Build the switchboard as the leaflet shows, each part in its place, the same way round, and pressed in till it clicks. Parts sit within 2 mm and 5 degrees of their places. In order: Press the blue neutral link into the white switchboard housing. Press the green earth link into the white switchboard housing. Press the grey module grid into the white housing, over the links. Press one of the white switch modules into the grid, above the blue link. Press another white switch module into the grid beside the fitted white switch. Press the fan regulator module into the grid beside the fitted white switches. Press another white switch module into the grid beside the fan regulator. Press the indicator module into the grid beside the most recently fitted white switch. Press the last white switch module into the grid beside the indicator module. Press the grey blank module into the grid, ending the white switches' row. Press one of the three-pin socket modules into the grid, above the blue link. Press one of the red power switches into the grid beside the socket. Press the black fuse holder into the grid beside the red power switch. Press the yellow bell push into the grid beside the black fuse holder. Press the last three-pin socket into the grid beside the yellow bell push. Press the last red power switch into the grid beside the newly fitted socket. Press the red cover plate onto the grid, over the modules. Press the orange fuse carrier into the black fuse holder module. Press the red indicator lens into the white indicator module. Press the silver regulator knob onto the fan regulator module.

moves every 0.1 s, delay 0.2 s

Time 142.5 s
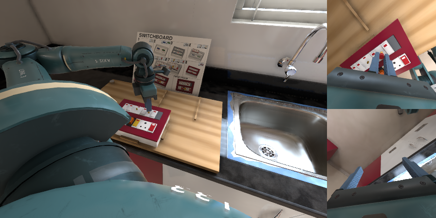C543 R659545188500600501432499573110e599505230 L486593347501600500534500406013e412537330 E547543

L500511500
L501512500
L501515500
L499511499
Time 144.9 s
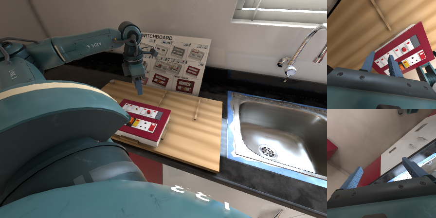C543 R659545188500600501432499573110e599505230 L474584368502600501534500406037e410536327 E547543

L471513550
L471512549
L471512548
L472512547
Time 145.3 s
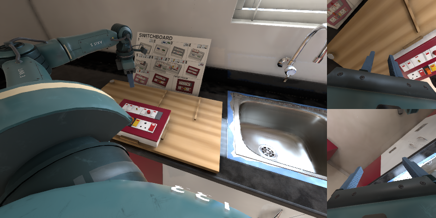C543 R659545188500600501432499573110e599505230 L462589389502600500535499406037e413537331 E547543

Re500500500 L474512545e529508521
L479514538
L485516529501500500500
L491513516
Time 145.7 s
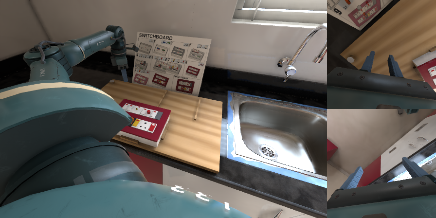C543 R659545188500600501432499573110e599505230 L449595410502600500535499406037e424541338 E547543

hold
hold
L501500501
hold
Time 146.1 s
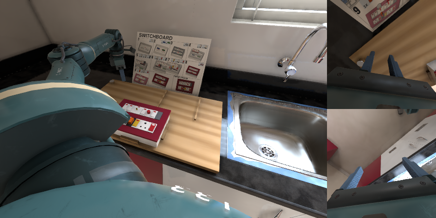C543 R659545188500600501432499573110e599505230 L445599418502600500535500406037e432543343 E547543

hold
L500500500
B498504500
B495510500
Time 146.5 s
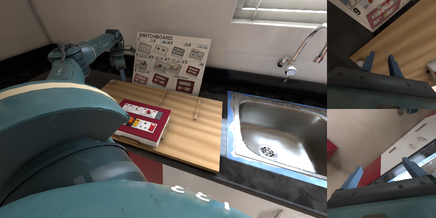C543 R659545188500600501432499573110e599505230 L445599418502600501535500406037e432543343 E547543

B491518500
B488525500
B486529499
B486529499
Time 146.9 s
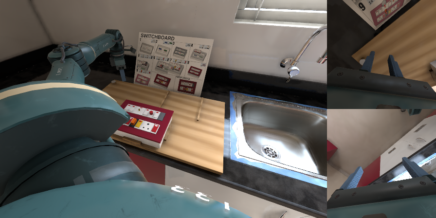C543 R659545188500600501432499573110e599505230 L445599418501600501535500406037e432543343 E547543

B487527500
B489523500
B492517500
B496509500
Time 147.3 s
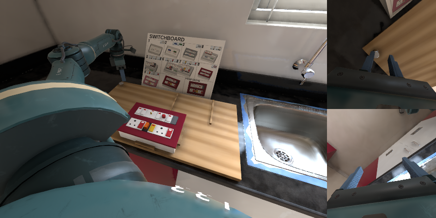C543 R659545188500600501432500573110e599505230 L445599418502600501535500406037e432543343 E547543

hold
hold
hold
hold
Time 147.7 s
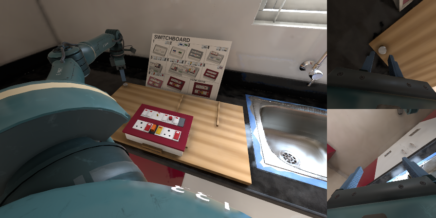C543 R659545188500600501432500573110e599505230 L445599418502600501535500406037e432543343 E547543

hold
hold
hold
L500507499
L500514499
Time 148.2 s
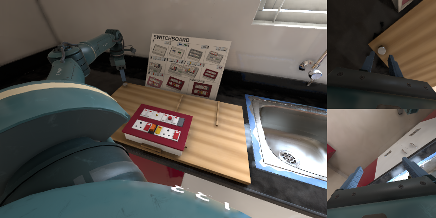C543 R659545188500600501432499573110e599505230 L445599418502600501535500406037e432543343 E547543

L500517499
L501517500
L501516500
L500515500
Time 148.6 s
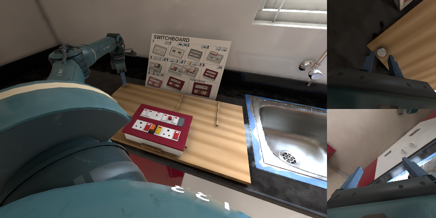C543 R659545188500600501432499573110e599505230 L445604418502600501535500406037e432544343 E547543

L500510500
L500504500500500500478
hold
hold
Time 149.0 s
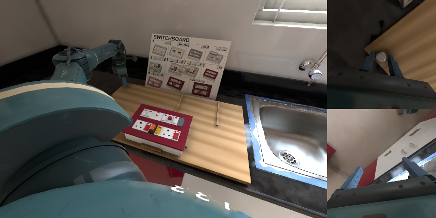C543 R659545188500600501432499573110e599505230 L445610418502600501535500406037e433546343 E547543

hold
L502499498
L509491487500501500500
L518483473500502500500
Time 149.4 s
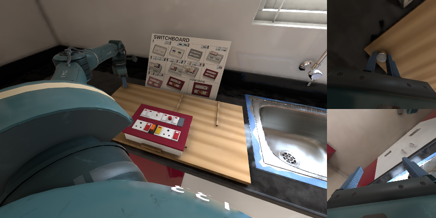C543 R659545188500600501432499573110e599505230 L445611418502600501535500406026e433546343 E547543

L525482462500502500500
L530486455499503500500
L532488453499503500500
L533488453499503499500
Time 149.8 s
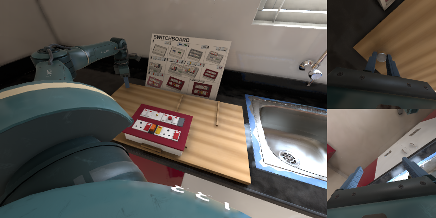C543 R659545188500600501432499573110e599505230 L452605407501600501533501405026e422542337 E547543

L532488453499503499500
L532488452499503500500
L532488453499503500500
L532488453499504500500
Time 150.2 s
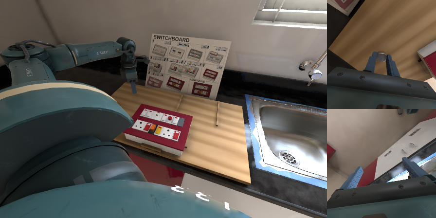C543 R659545188500600501432500573110e599505230 L466600386501600501528500404026e414538331 E547543

L533488453499504500500
L533488453499503500500
L533488453499503499500
L531490455499503499500
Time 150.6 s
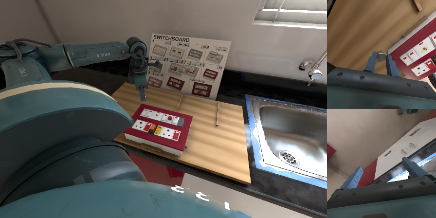C543 R659545188500600501432500573110e599505230 L480594365501600500522500403026e413537330 E547543

L525497464499502500500
L518503475500502500500
L509504487
hold
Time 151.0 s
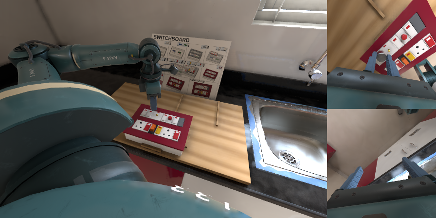C543 R659545188500600501432500573110e599505230 L493591346501600500519500402026e418539334 E547543

L500500499
hold
hold
L501505501
L501511501
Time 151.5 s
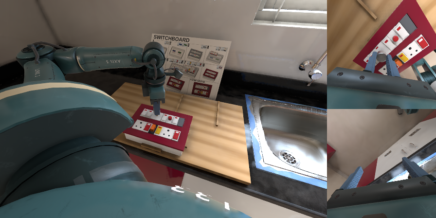C543 R659545188500600501432499573110e599505230 L495592343501600500517500402026e419540335 E547543

L500513500
L500512500
L500513500
L500512500
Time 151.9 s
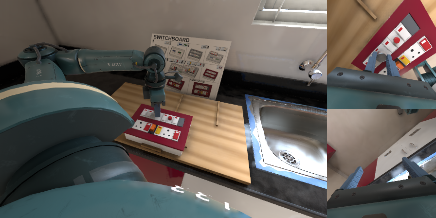C543 R659545188500600501432499573110e599505230 L495595343501600500517500402026e420540336 E547543

L500511500
hold
hold
hold
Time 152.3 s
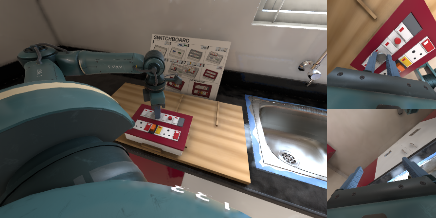C543 R659545188500600501432499574110e599505231 L495597344502600500518500402026e419541336 E547543

L500506500
L500502500500500500510
L500501500500500500508
hold
hold
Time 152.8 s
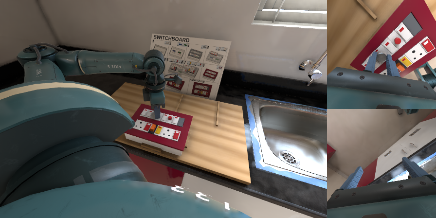C543 R659545188500600501432499573110e599505230 L495597343502600500518500402026e419540335 E547543

L500496500
L500483497
L500469493500500500540
L498461487500500500540
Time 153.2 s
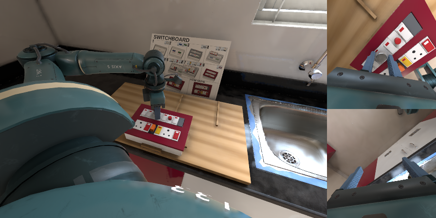C543 R659545188500600501432500573110e599505230 L495597343501600500518500402034e419540335 E547543

L497459480500500500540
L497458474500500500540
L497460472500500500540
L497476482500500501540
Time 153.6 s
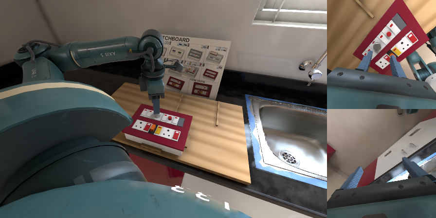C543 R659545188500600501432499573110e599505230 L494581337502600501518500402053e419539335 E547543

L499493494499500501539
L500500500
hold
L500500500500500500500
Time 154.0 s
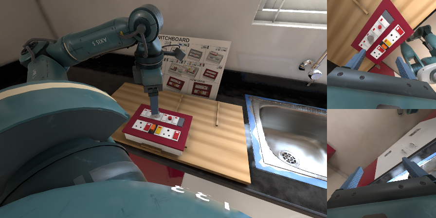C543 R659545188500600501432499573110e599505230 L493569329501600501517501402089e421538337 E547543

hold
hold
hold
hold
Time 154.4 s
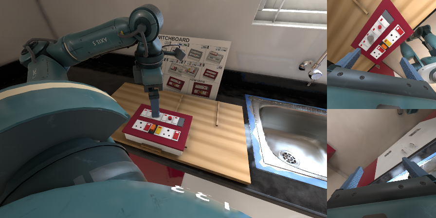C543 R659545188500600501432499573110e599505230 L493570329501600500517500402110e421538337 E547543

hold
hold
hold
hold
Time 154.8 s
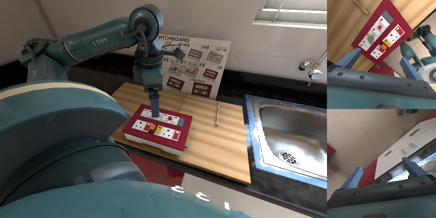C543 R659545188500600501432499573110e599505230 L493570329501600500517500402110e421538337 E547543

hold
hold
hold
hold
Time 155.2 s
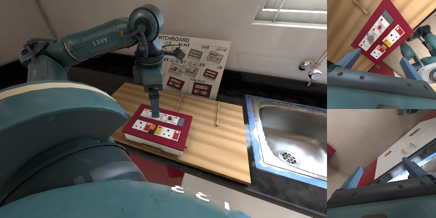C543 R659545188500600501432499573110e599505230 L493570329501600500517500402110e421538337 E547543

done
